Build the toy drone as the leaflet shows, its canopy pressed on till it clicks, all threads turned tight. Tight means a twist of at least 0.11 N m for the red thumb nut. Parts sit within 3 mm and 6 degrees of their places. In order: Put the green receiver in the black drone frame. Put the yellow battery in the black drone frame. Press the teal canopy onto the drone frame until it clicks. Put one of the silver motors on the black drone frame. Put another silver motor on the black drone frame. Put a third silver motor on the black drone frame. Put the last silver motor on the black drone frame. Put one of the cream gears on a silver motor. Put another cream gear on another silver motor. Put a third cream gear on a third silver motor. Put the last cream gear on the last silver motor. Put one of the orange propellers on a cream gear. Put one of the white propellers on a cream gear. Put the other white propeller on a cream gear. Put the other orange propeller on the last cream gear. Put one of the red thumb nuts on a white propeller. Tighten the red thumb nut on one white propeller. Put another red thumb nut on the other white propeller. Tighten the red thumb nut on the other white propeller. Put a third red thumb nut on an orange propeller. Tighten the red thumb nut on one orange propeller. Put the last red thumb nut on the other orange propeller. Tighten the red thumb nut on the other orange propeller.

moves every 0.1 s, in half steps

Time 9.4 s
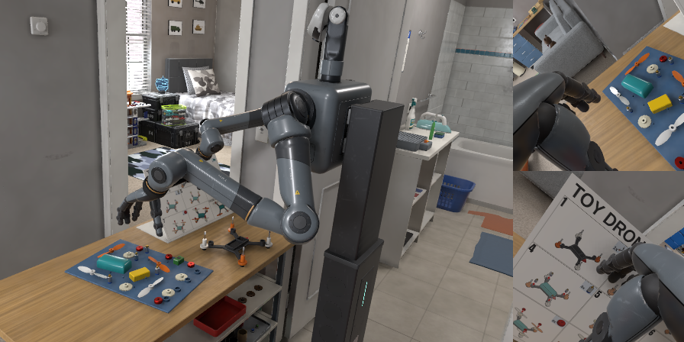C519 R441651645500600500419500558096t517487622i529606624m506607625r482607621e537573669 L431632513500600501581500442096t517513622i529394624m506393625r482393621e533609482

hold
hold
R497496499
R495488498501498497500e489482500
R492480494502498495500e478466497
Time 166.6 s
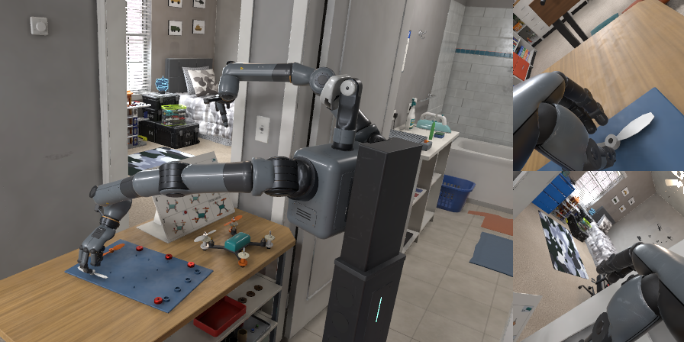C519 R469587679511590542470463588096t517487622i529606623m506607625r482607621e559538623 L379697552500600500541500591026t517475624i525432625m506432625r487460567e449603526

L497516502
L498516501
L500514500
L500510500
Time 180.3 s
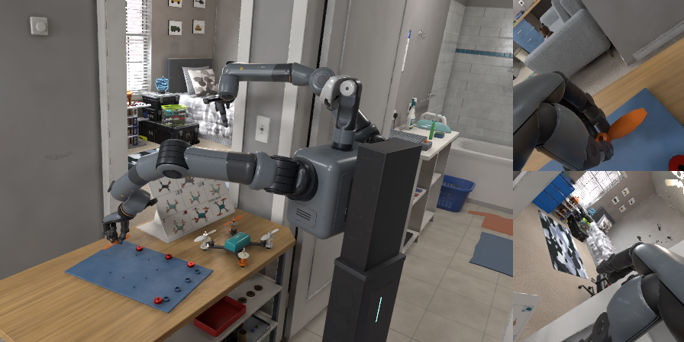C519 R469587679511590542470463588096t517487622i529606623m506607625r482607621e559538623 L390690589500600500592500460009t517468623i524443624m506443624r487460562e449587522

L571458496499452498500r500500497e507460481
L576462497502444499500
L589464496502430499500r500499497
L601468495500420500500
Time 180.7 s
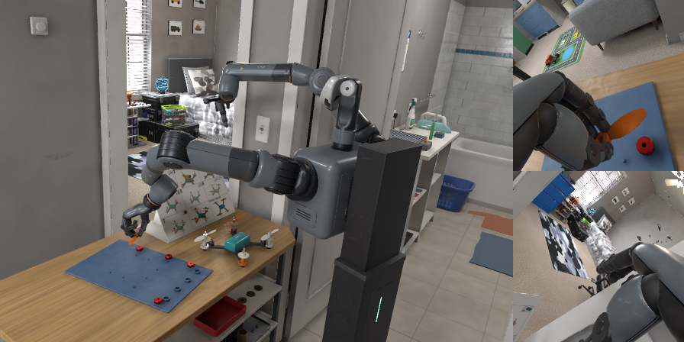C519 R469587679511590542470463588096t517487622i529606623m506607625r482607621e559538623 L408682587500600501600500507009t517468623i524443624m506443624r487459558e450579519

L607472497500418500500
L607478497501418497500t501491498r500499499
L606482495501418497500e500500552
L604486493501416497500e501502554
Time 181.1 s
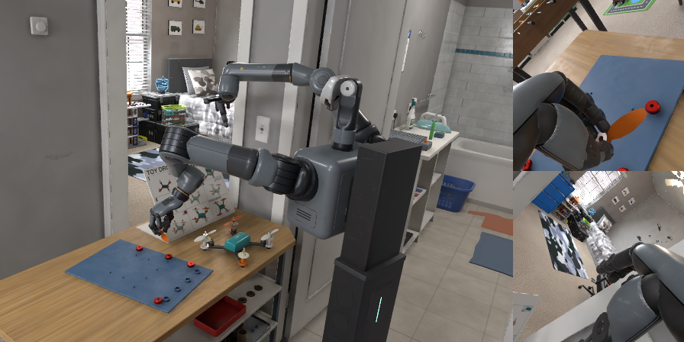C519 R469587679511590542470463588096t517487622i529606623m506607625r482607621e559538623 L431677586499600501577500563009t517468623i524443624m506443624r487458557e450578528

L604486493500416496500e501506551
L606488495500418496500e502510544
L606492495501418497500e500516531
L606492495501416497500e499522522
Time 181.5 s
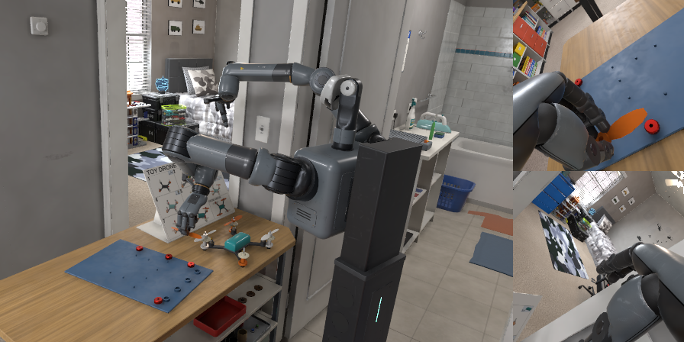C519 R469587679511590542470463588096t517487622i529606623m506607625r482607621e559538623 L453674585498600501525500597009t517468623i524443624m506443624r487458557e450580536

L604494493500416496500e499520513
L606496492501418494500
L607498494502418496500
L607500494502416496500
